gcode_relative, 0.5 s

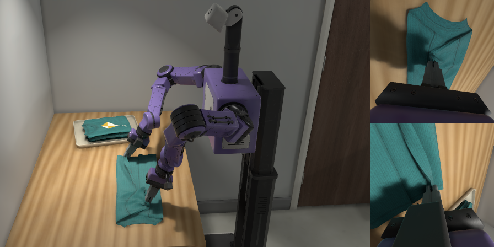R 474 -142 30, 55 0 -84, 84 0 55, 4. L 385 208 40, 42 1 -91, 91 -1 42, 2. Base. Camera 417 1572 1069, -11 -88 -46, -99 11 3

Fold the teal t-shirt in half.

T1 G91 G1 X16.4 Y-0.1 Z11.6 A0.1 B4.2 C0.0 S0.0
T2 G91 G1 X29.8 Y0.6 Z32.7 A0.1 B2.7 C0.0 S0.0
